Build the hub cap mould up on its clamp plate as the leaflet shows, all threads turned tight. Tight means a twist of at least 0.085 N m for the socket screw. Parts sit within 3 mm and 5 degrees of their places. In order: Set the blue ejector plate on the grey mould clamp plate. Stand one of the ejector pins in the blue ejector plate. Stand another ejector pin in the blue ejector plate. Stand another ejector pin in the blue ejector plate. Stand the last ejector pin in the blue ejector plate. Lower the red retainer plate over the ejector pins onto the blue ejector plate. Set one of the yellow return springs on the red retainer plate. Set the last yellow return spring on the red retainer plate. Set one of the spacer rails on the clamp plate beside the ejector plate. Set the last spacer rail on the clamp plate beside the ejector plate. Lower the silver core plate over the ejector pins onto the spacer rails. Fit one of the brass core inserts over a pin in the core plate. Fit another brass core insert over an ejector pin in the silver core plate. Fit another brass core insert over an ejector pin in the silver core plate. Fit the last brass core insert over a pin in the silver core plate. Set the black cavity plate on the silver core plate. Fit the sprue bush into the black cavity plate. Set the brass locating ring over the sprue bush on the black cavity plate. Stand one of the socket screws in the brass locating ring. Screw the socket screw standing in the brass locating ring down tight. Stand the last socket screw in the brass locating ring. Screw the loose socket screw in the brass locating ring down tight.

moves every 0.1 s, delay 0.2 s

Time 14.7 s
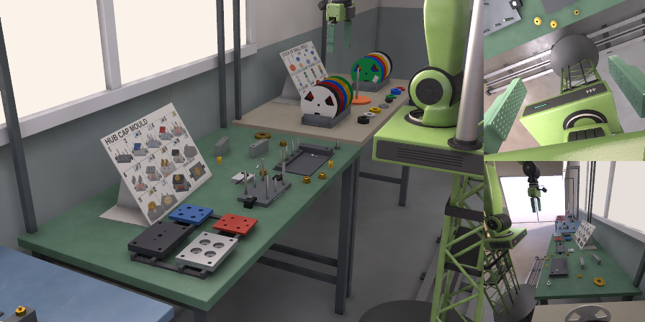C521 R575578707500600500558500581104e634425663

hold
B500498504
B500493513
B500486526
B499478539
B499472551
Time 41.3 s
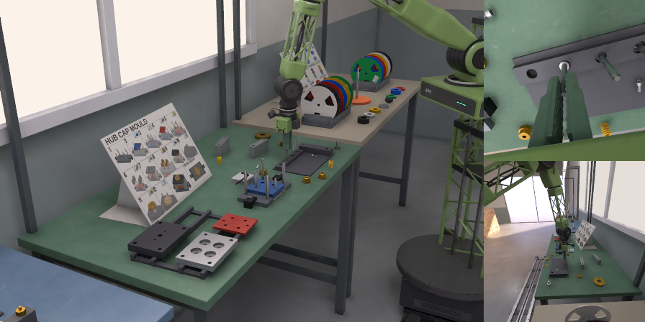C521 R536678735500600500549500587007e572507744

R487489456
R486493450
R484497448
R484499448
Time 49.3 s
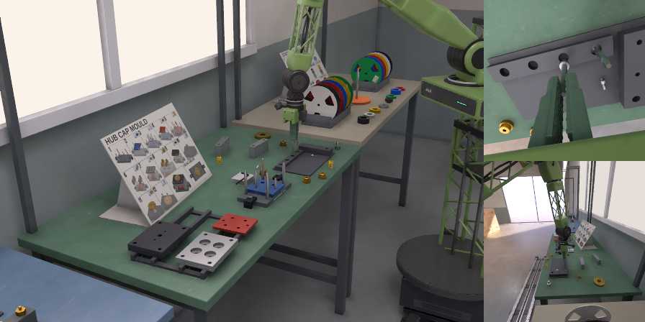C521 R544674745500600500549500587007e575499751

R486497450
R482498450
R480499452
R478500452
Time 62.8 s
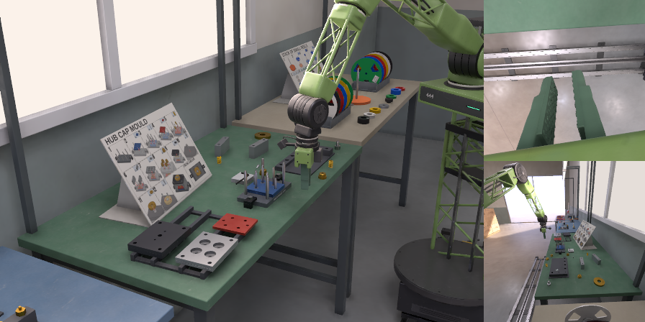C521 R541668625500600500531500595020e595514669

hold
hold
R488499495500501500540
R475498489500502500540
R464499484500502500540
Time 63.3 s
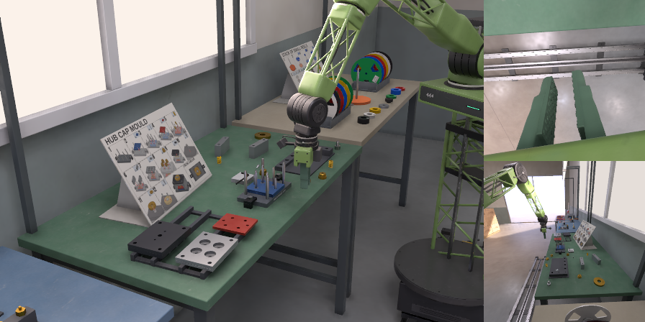C521 R540668625500600500531500595020e595513670

R459499482500503500540
R457501481500503500540
R456502480499503500540
R456503480499503501527
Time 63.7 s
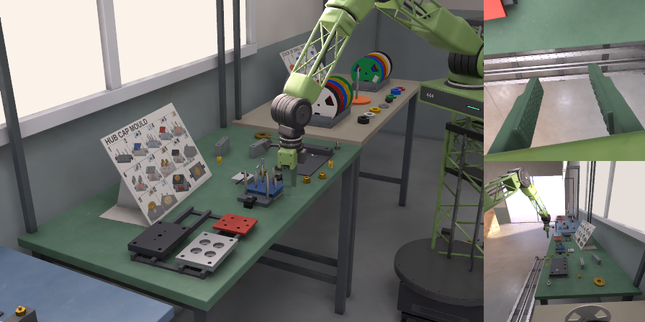C521 R526668619500600501534499594062e590522669

R456506481500503501500
R457510481500503500500
R459514482499503500500
R468519486499503501500
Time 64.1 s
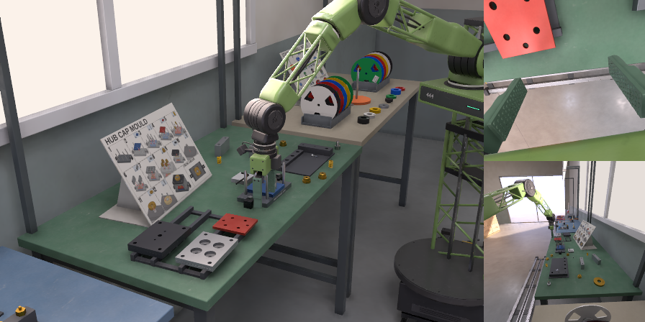C521 R507669610500600500539499592104e582539667

R479521490
R490515495500501501500
hold
hold
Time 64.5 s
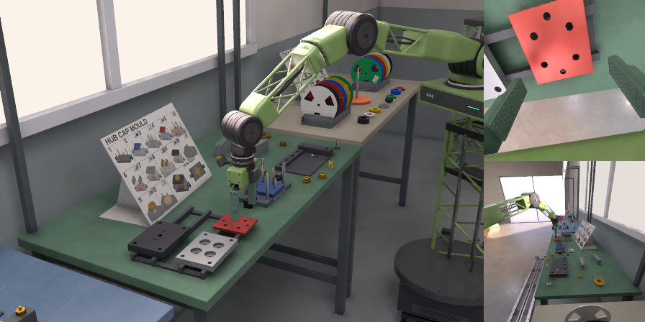C521 R493676604500600500542500591104e576560665

hold
hold
hold
hold
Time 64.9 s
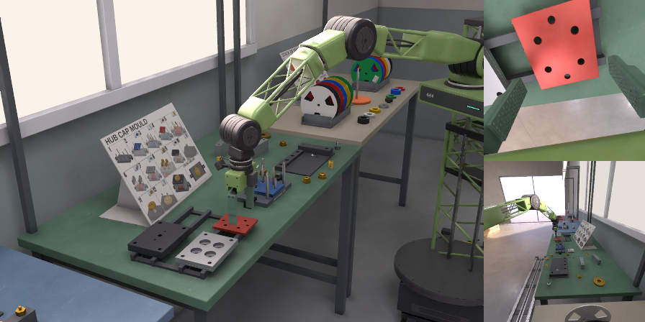C521 R493678604500600500543500590104e575561665

R500500501
hold
hold
hold
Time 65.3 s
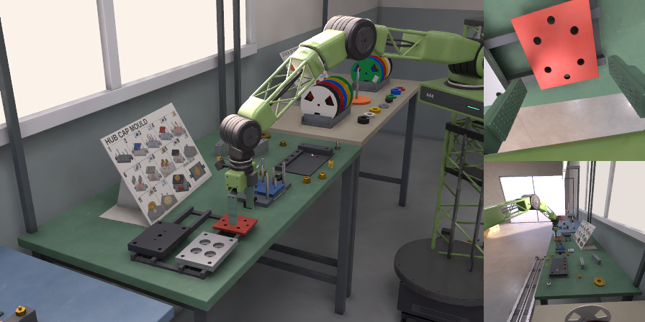C521 R493677604500600500543500590104e575561665

R493506503
R488511505
R488517505
R492517503
R496515502
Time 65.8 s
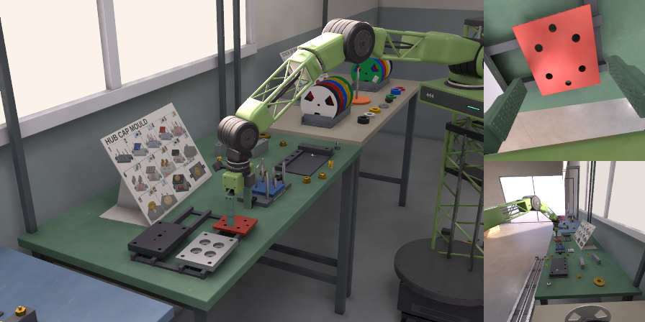C521 R490680605500600500543500590104e574565666

R499513501
R500506500
hold
R500499500500500500475
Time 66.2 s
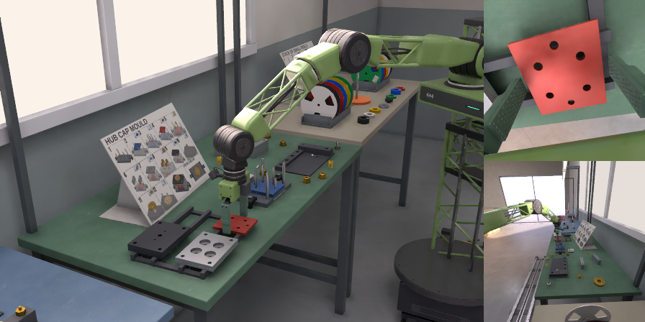C521 R488686606500600500543500590104e572572666

hold
hold
hold
hold
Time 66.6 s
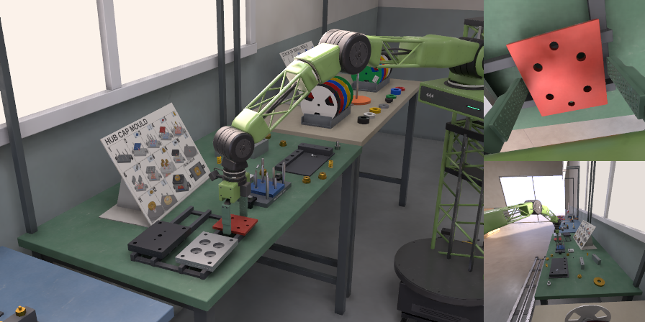C521 R488687606500600500543500590094e572572666

hold
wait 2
R500486500
R500471500
R500459500
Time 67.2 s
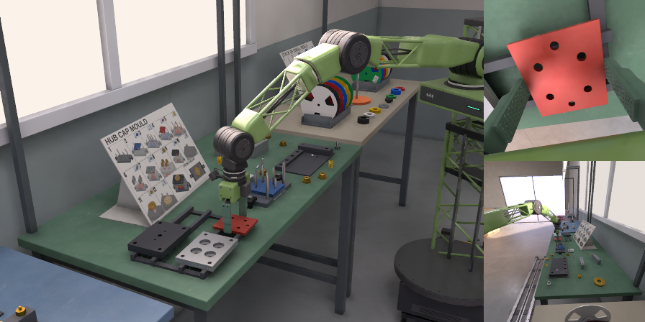C521 R488687606500600500543500590092e572572666

R500459500
R500461500
R500465500
R500479500
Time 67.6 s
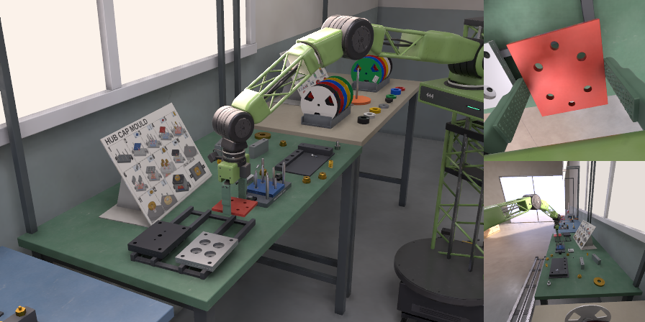C521 R488670606500600500543500590092e574561668

hold
hold
hold
B499500500
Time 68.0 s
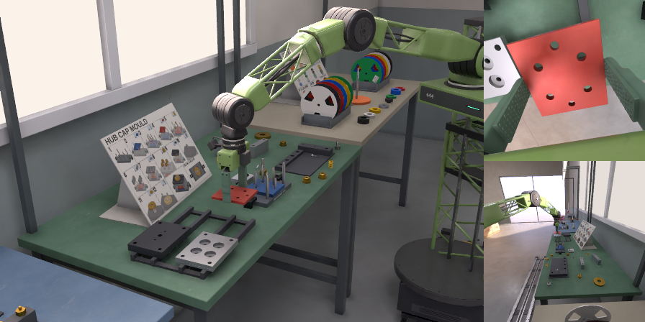C521 R488663606500600500543500590092e575555668

B493496499
B483489498
B471481496
B461474495
B453470494
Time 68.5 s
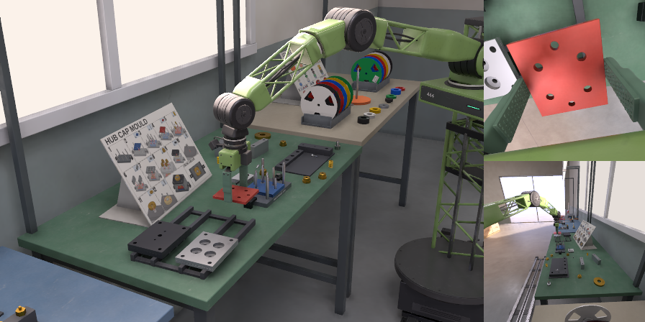C521 R489663608500600500543500590092e577555672

B450468494
B451467494
B454469494
B460474494
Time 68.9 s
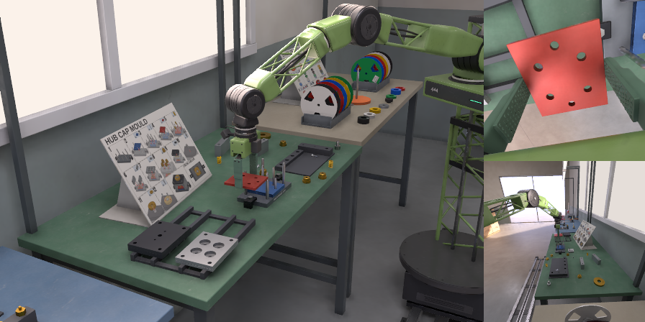C521 R498663634500600500544500590092e586555694

B469480496
B481486498
hold
hold
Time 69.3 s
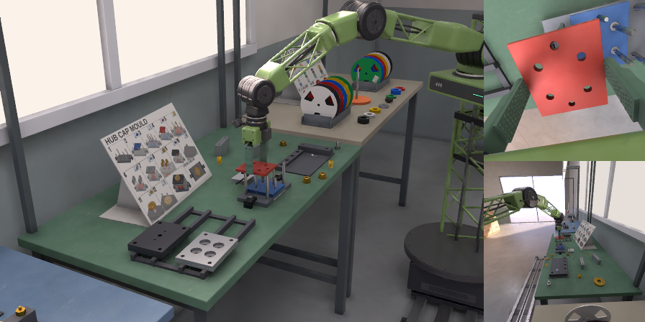C521 R505662655500600500546500589092e595555715

hold
hold
hold
hold
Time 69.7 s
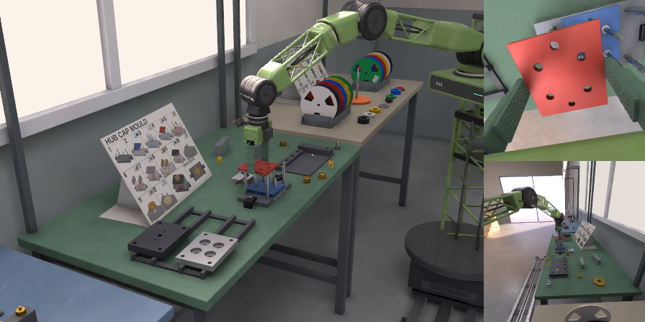C521 R506663658500600500546500589092e595555717

hold
R507499513500501500500
R513499525500502500500
R515503528500502500500
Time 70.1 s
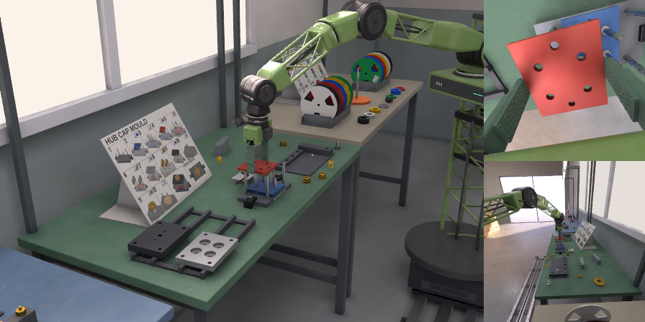C521 R506663659500600500546500589092e595555717

R513510523
R507510513501501499500
R502501505
hold
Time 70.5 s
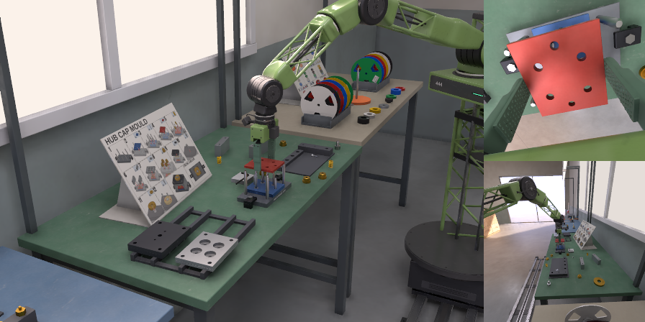C521 R512666670500600500548500588092e596543722

hold
hold
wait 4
R499504500
R499508500
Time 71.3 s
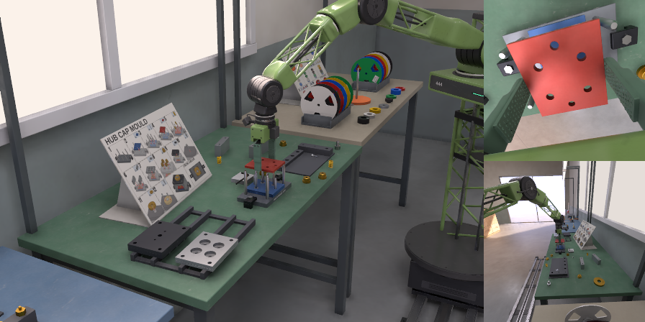C521 R512666670500600501549499587092e596543723

R500509500499500500500
R500508500
R500511500
R500518500
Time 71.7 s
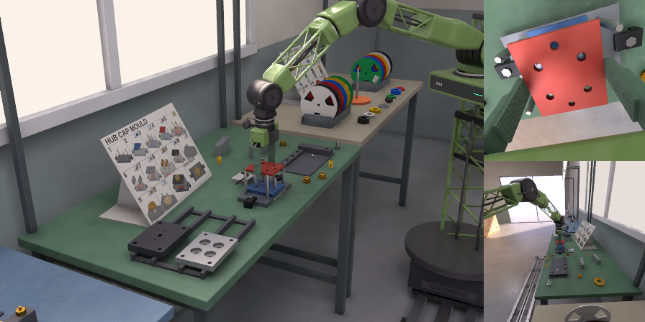C521 R512669670500600500549500587092e596545722

R500521500
R500521500
R500520500
R500519500
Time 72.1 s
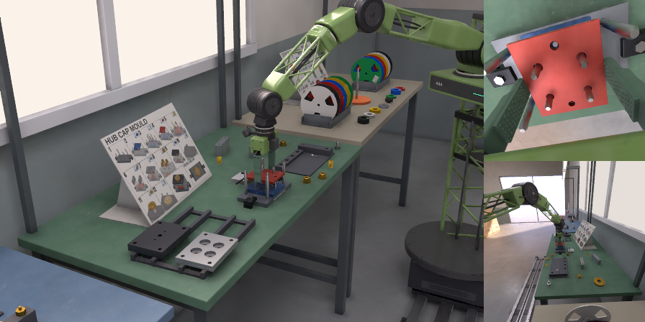C521 R512677670500600500549500587092e594550722

R500514500
R500508500
hold
hold
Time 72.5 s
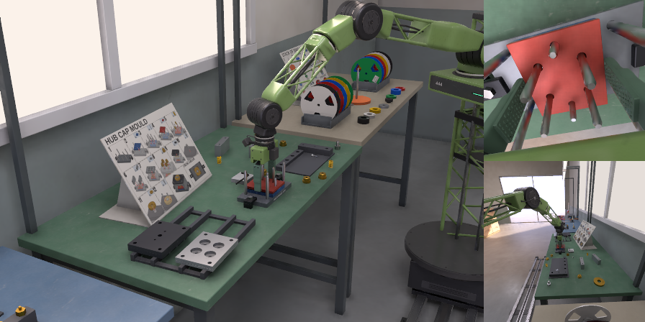C521 R512684670501600500549500587092e593556721

R500500500
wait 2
R500500500500500501500
R500500500500500501512
hold
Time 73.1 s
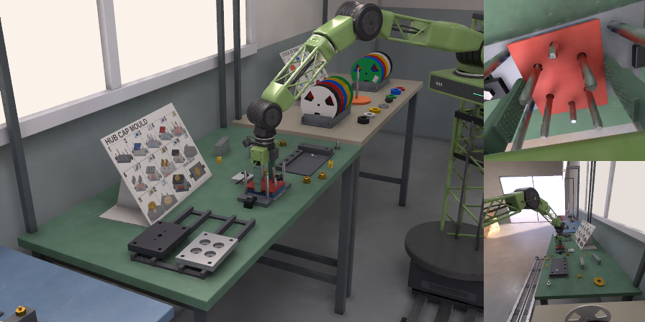C521 R512685670501600500549500587092e593556721

hold
hold
R500491500500499500500
R501476501500497500500
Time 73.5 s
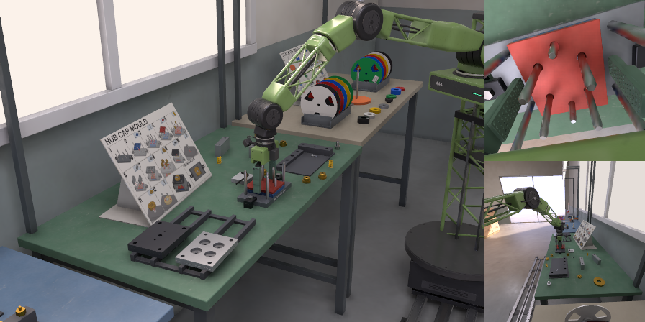C521 R512685670500600500549500587104e593556721

R506461505500493500460
R514454512500488500460
R522455520500485500460
R530461526500485500460
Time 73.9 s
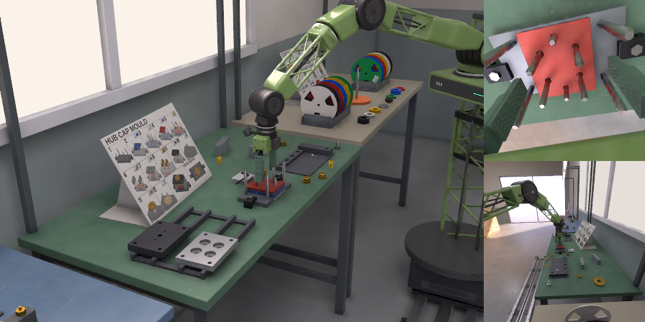C521 R514673672500600500542500591099e595548722

R536470530500485499460
R540477533501484499465
R542484536501484499500
R543490537500485499500
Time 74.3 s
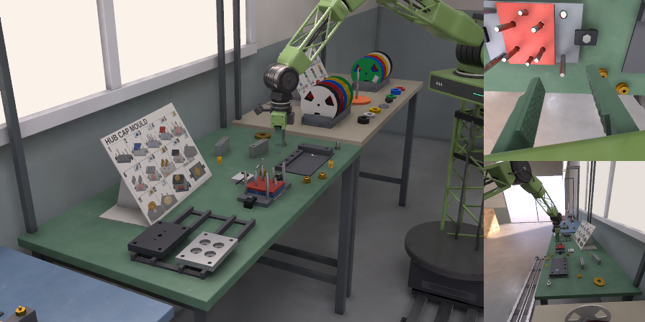C521 R527657683500600499520501598044e602523729

R543496537500485500500
R543500537501485500500
R543505537501485499500
R542511537500485499500
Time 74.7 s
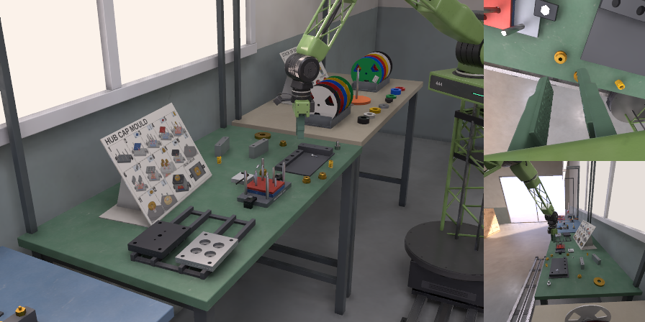C521 R546654699499600499496501600030e610504736

R541518535500484499500
R539523533501484500500
R535531530501485500500
R530538526500485499500
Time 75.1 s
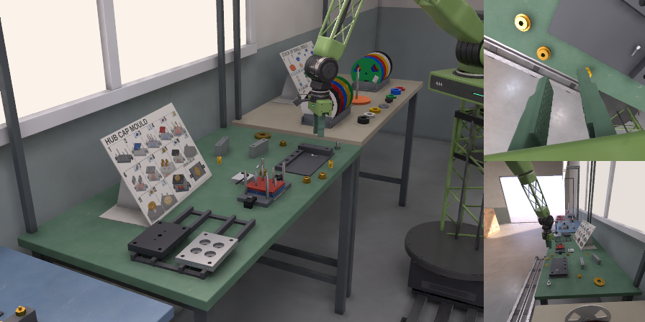C521 R564659715500600499473501596030e614495742

R522541519500486499500
R512539511501488500500
R506528504501492500500
R502513501
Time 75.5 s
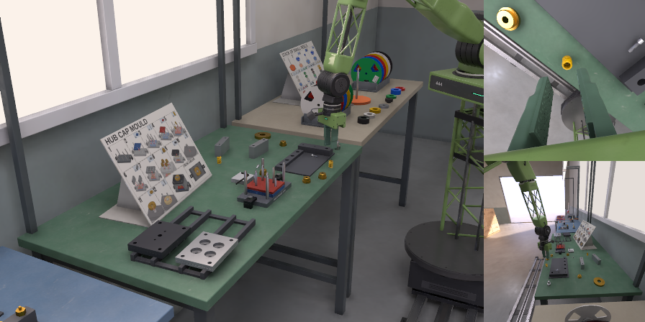C521 R576675725500600499453500588030e609501743

hold
hold
hold
R500510500
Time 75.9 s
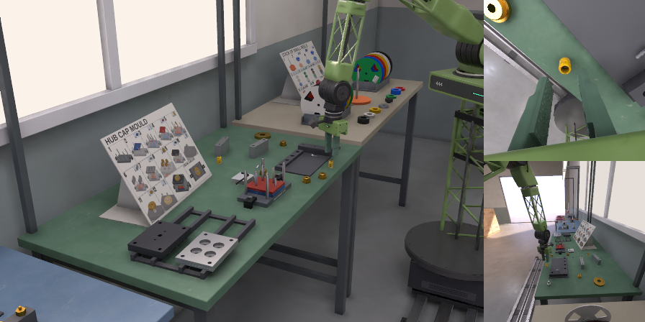C521 R576681725500600500449500586030e606507741

R500520501
R499523501
R499519500
R500516500
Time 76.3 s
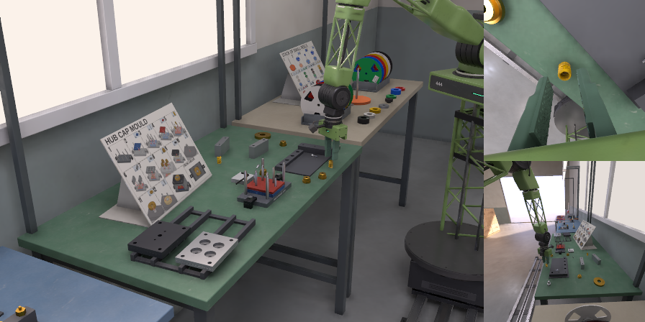C521 R576686726500600500449500586030e604510740

R500514500
R500507500
hold
hold
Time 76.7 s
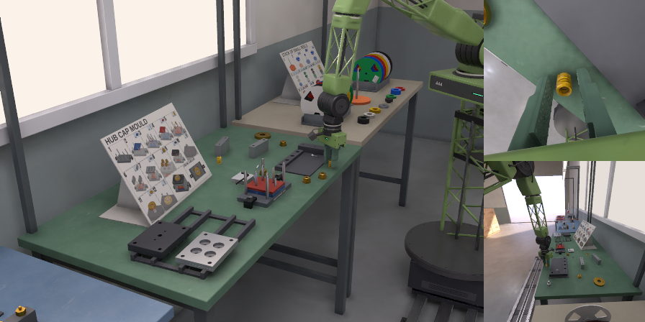C521 R576693726500600500449500586030e600517738

R500500500500500500477
hold
hold
hold
hold
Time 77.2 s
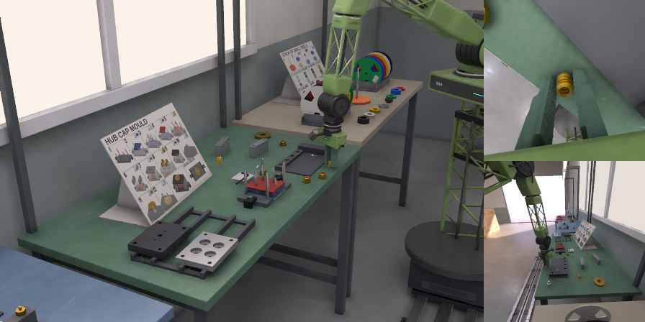C521 R576693726500600500449500586016e600517738

hold
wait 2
R498484498500498500500
R495468494500496500500
R488459486500494500500
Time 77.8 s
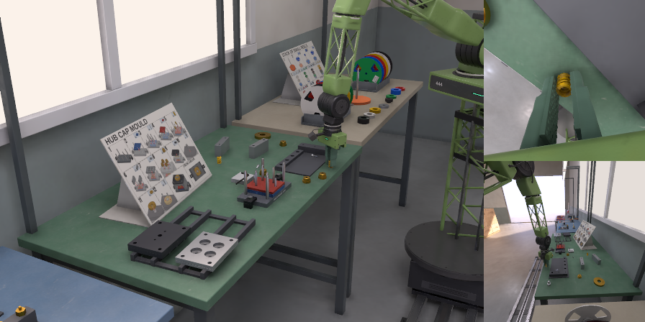C521 R576692725500600500449500586016e600517738

R479462477500492500500
R471468470500491500500
R469474466500492500500
R466479463500492500500
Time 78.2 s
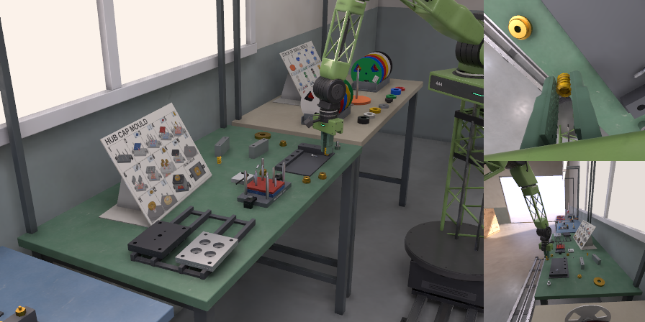C521 R569676718500600500440500580016e607506739

R465483462500492500500
R465487462499491500500
R464490461499491500500
R464494461500492501500
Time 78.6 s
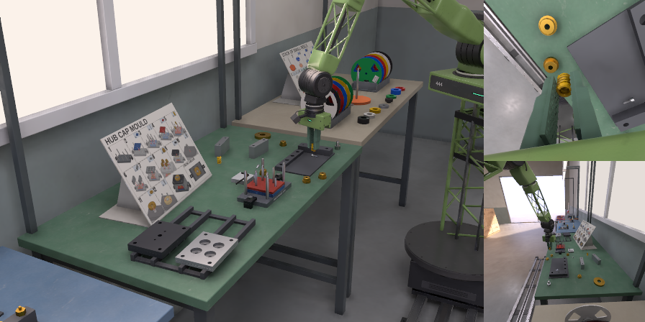C521 R555667702501600500431500572016e609506735

R464496460500492501500
R464499460499492501500
R463502461499492500500
R464508461500491500500
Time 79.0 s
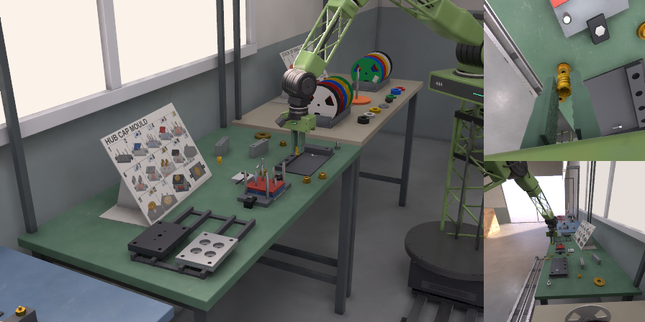C521 R539664685500600500422500563016e607516728

R466514463500491501500
R474521471499493501500
R482524481499495501500
R491517492500497501500
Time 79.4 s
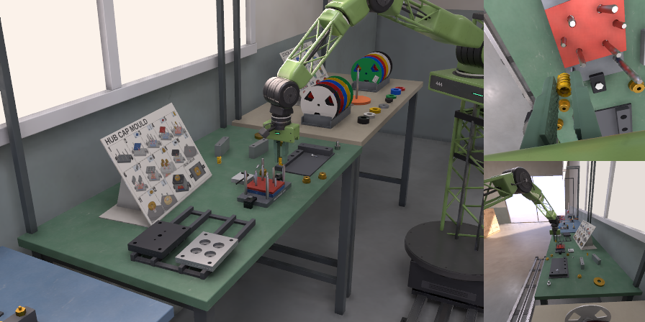C521 R524668669501600500415500552016e602534721

hold
R500500500
R500500500
hold
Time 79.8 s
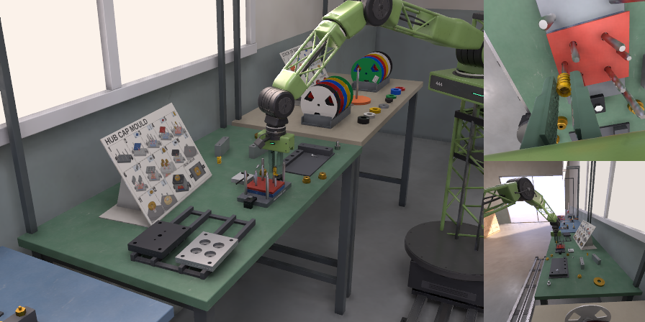C521 R521674665500600500413500549016e599544718

hold
R500504501
R500509501
R500511500
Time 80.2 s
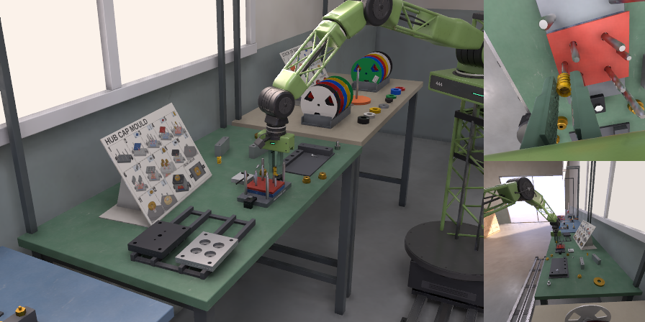C521 R521674665500600500413500549016e599544718

R500509500
R500513500
R500518500
R500516500
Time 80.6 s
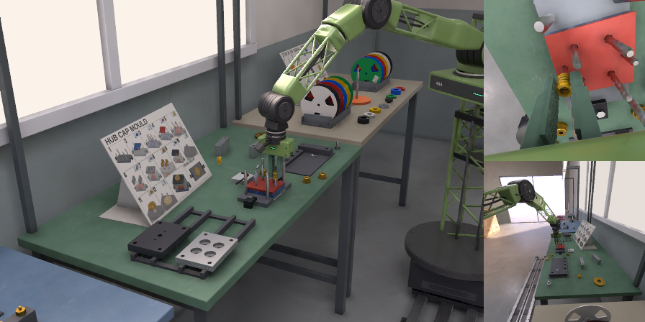C521 R521678665500600500413500549016e598546717

R500509500
hold
hold
hold
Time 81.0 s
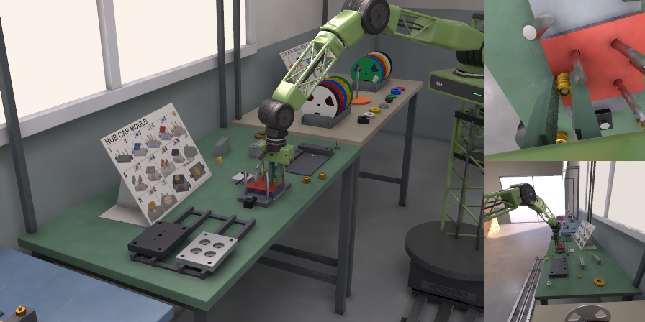C521 R521684665500600500413500549016e597551717

R500500500500500500510
R500500500500500500508
hold
hold
R500493500
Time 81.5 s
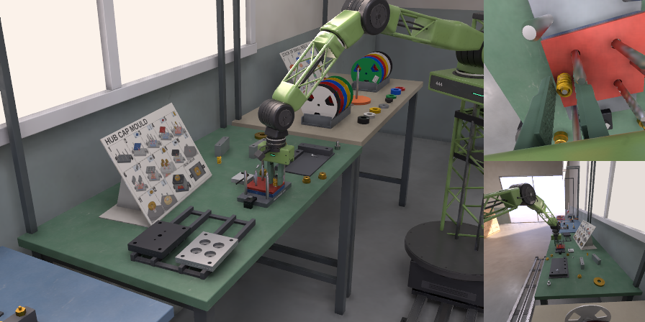C521 R521684665500600500413500549024e597551717

R500481500
R498470503
R495467508
R488474518500500499507
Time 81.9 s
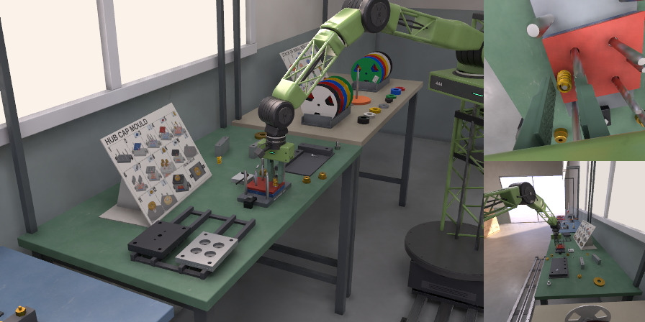C521 R521680665500600500413500549024e598548717

R479482532
R472491541
R470494545
R470497544
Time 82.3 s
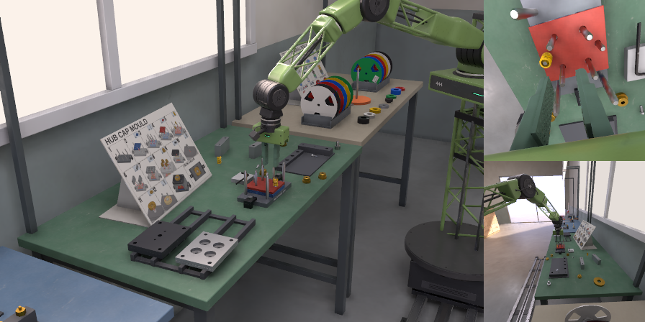C521 R515669673500600500413500549030e597541724

R470499544
R470502545
R470503545
R470504544
